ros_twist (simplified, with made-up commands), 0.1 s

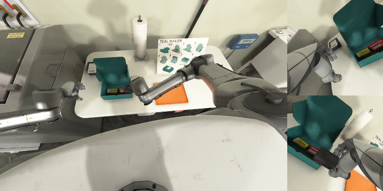R 482 -27 900, 3 7 -100, 100 -9 2, 51, tips 13 15 134, 25 81 135, 6 82 135, -11 82 131. L 487 317 946, 7 0 -100, -100 5 -7, 59, tips 12 -13 134, 25 -88 135, 7 -89 135, -11 -89 131. Base. Head -13 64. Camera 116 -12 1505, 43 -10 -90, -23 -97 0

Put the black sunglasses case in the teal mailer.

right_twist: {linear: {x: 0.064, y: 0.217, z: -0.010}, angular: {x: -0.01, y: 0.02, z: -0.14}}
right_gripper: {position: 0.036}
right_thumb: {thumb_x: 0.000, thumb_y: 0.000, thumb_z: 0.000}
right_index: {index_x: 0.000, index_y: 0.000, index_z: 0.000}
right_middle: {middle_x: 0.000, middle_y: 0.000, middle_z: 0.000}
right_ring: {ring_x: 0.000, ring_y: 0.000, ring_z: 0.000}
left_twist: {linear: {x: 0.000, y: 0.000, z: 0.000}, angular: {x: 0.00, y: 0.00, z: 0.00}}
left_gripper: {position: 0.059}
left_thumb: {thumb_x: 0.000, thumb_y: 0.000, thumb_z: 0.000}
left_index: {index_x: 0.000, index_y: 0.000, index_z: 0.000}
left_middle: {middle_x: 0.000, middle_y: 0.000, middle_z: 0.000}
left_ring: {ring_x: 0.000, ring_y: 0.000, ring_z: 0.000}
cmd_vel: {linear: {x: 0.000, y: 0.000}, angular: {z: 0.00}}
head: {pan: 0.00, tilt: 0.00}
